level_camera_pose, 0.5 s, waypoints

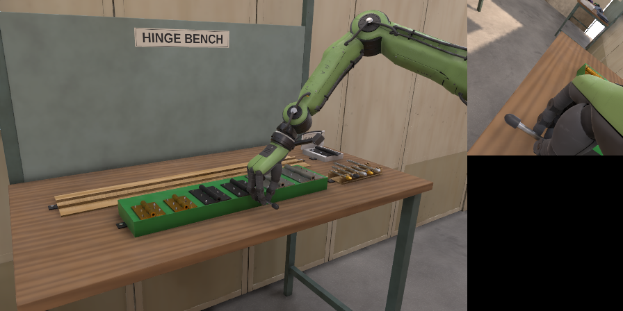R 85 378 867, -1 100 0, -84 -1 -54, 3, tips 15 37 124, 24 55 125, 6 54 125, -10 43 56. Base. Camera 431, 1 29 96, 100 -2 0
R521594467499600500416499446003t500500500i500500500m500500500r500500500 B500500500

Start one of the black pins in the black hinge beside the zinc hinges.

R520594468500600500416500446000t500509497i499496499m500493496
